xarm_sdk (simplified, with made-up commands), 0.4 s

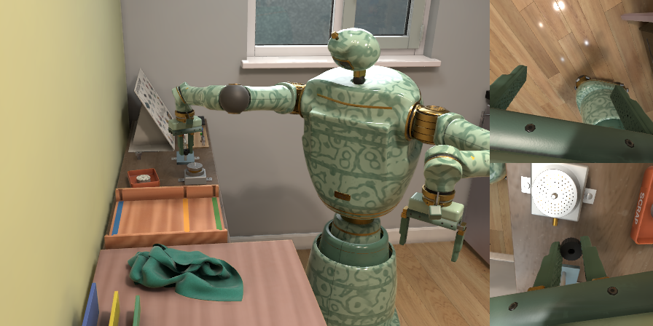R 332 -548 96, -1 -1 -100, 91 -42 -1, 25. L 538 390 139, 0 0 -100, 0 -100 0, 110. Camera 1647 638 779, -76 -53 -38, -58 81 2
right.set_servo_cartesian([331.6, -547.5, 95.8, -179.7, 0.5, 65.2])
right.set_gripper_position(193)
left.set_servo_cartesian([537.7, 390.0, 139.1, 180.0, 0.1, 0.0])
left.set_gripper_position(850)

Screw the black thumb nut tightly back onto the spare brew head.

right.set_servo_cartesian([338.5, -525.4, 96.0, -179.4, 0.1, 102.4])
right.set_gripper_position(7)
left.set_servo_cartesian([537.7, 389.9, 139.3, 180.0, 0.1, 0.1])
